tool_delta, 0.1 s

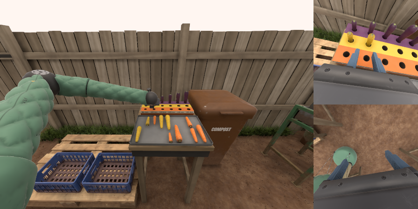R 667 205 140, 0 100 0, 98 0 -21, 110. L -36 396 766, 1 60 80, 100 0 -1, 37. Base. Head 12 27. Camera 500, 0 46 89, 100 0 0

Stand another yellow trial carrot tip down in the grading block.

R500500500 L463490464500486500507 B500500500
